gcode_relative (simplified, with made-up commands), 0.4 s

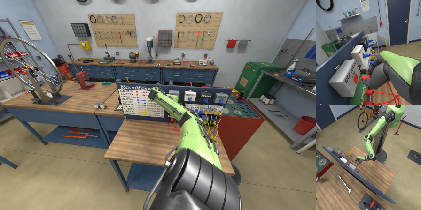R 337 -749 336, 15 -72 -67, -97 -22 3, 3, tips 16 34 124, 16 58 125, 6 45 62, -10 43 55. Base. Head -60 36. Camera 94 -76 792, 41 -70 -58, -86 -50 0

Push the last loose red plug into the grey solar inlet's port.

G91 G1 X2.4 Y-4.3 Z1.6 A1.6 B-0.3 C-0.2 S0.0
M100 (thumb) 0.3 -2.5 0.3
M100 (index) -0.1 1.2 0.1
